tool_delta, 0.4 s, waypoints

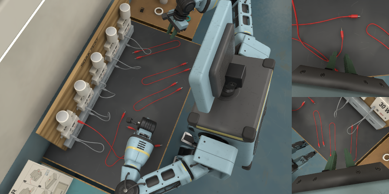R 144 1158 808, -24 96 -15, -55 0 84, 24. L -11 1357 333, -14 98 12, 64 0 77, 24. Base. Camera 1446, 1 93 36, 100 -1 0

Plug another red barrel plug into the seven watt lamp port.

R500500500 L546500534511545471500 B500500500
